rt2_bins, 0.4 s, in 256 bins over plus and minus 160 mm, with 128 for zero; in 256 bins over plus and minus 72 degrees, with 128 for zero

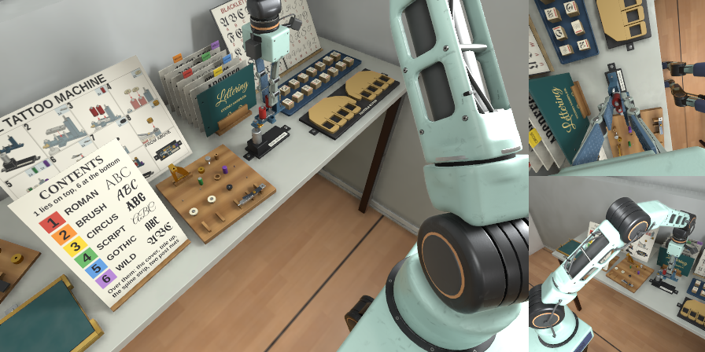R 586 -230 161, 0 0 -100, -100 0 0, 18. Base. Camera 78 279 682, 48 -44 -76, -72 -69 -5

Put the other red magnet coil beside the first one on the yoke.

0 129 128 126 128 128 128 255 128 128 128
